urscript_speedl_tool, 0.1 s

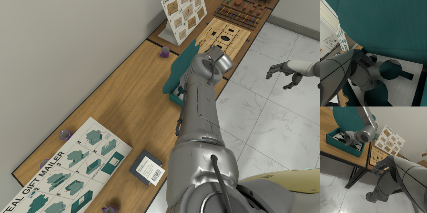R 528 615 392, 0 100 0, -61 0 79, 66, tips 12 10 134, 25 92 136, 6 92 136, -11 43 71. L 155 786 465, -12 99 0, 93 12 34, 24, tips 15 -30 133, 26 -71 135, 7 -69 134, -11 -47 60. Base. Camera 1548, -4 91 41, 100 4 0

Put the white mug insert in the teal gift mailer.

speedl(in_tool([0.000, 0.000, 0.000, 0.00, 0.00, 0.00]), a=5) # right
rq_move(92) # right
set_thumb([0.000, 0.000, 0.000]) # right
set_index([0.000, 0.000, 0.000]) # right
set_middle([0.000, 0.000, 0.000]) # right
set_ring([0.000, 0.000, 0.000]) # right
speedl(in_tool([-0.014, -0.003, 0.040, 0.00, 0.00, 0.00]), a=5) # left
rq_move(234) # left
set_thumb([0.000, 0.000, 0.000]) # left
set_index([0.000, 0.000, 0.000]) # left
set_middle([0.000, 0.000, 0.000]) # left
set_ring([0.000, 0.000, 0.000]) # left
set_base([0.000, 0.000, 0.00])
